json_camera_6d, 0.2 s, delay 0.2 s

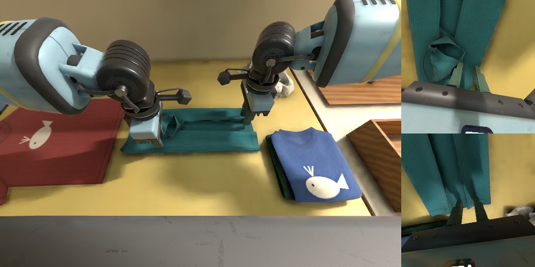R 138 -51 462, 0 52 85, -5 -85 52, 26. L -114 13 414, 1 52 85, 6 85 -52, 26. Base. Head 0 58. Camera 395, 0 -53 -85
{"right": {"position": [0.138, -0.051, 0.462], "rotation": [-0.999, 0.046, -0.026, -0.053, -0.853, 0.519], "gripper": 0.026}, "left": {"position": [-0.114, 0.013, 0.414], "rotation": [0.998, -0.051, 0.022, 0.055, 0.851, -0.521], "gripper": 0.026}, "base": [0.000, 0.000, 0.000], "head": [0.001, 1.013]}

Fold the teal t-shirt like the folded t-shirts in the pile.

{"right": {"position": [0.140, -0.061, 0.422], "rotation": [-0.999, 0.048, -0.023, -0.052, -0.846, 0.530], "gripper": 0.026}, "left": {"position": [-0.113, 0.004, 0.373], "rotation": [0.999, -0.050, 0.021, 0.054, 0.847, -0.529], "gripper": 0.026}, "base": [0.000, 0.000, 0.000], "head": [0.000, 1.011]}
